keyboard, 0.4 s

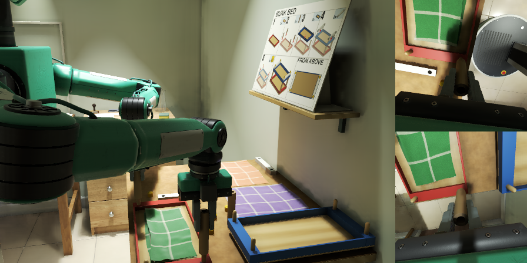R 16 393 652, 0 100 -1, 98 0 22, 21. L -183 395 927, -1 100 0, -98 -1 -22, 21. Base. Camera 518, 0 26 96, 100 0 0

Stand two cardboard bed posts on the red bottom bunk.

R> f9 x21 L> f8 x21
